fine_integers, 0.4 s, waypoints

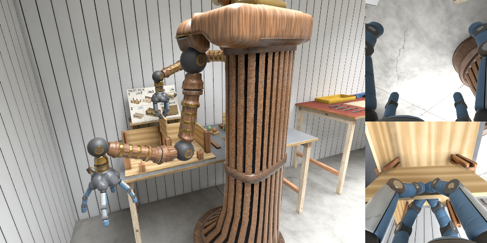R 550 164 296, -2 1 -100, -37 93 2, 8, tips 0 -14 177, 11 -3 176, -2 13 177, -14 3 177. L 160 721 78, 0 0 -100, 89 -45 0, 195, tips 0 110 179, 110 0 179, 0 -110 179, -110 0 179. Base. Camera -666 903 683, 76 -58 -30, -62 -78 -7
55031,16371,29634,5825,-30701,-210,782,0,-1402,17689,1146,-347,17613,-200,1340,17725,-1365,282,17668,16033,72078,7824,-26771,-16416,-3,19540,0,10968,17886,10980,0,17880,0,-10981,17880,-10984,-1,17878,0,0,0

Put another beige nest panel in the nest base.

55025,16370,28695,5652,-30723,-205,0,-700,1503,15485,-2188,1864,14802,1883,-2659,14225,2307,-1932,14384,16032,72093,7809,-26768,-16414,-8,19540,0,10968,17886,10980,-1,17880,0,-10981,17880,-10984,-2,17878,0,0,0
